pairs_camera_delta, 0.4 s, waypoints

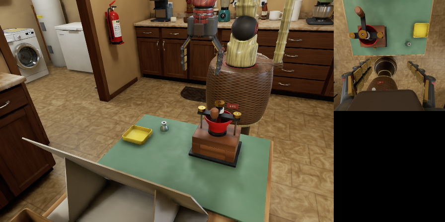R 124 -155 785, 4 85 52, -92 -17 36, 110. Camera 1399, -5 -86 -51

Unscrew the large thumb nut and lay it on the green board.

position x=+69 y=+40 z=-136 rotation rx=-0.5 ry=+0.7 rz=-0.1
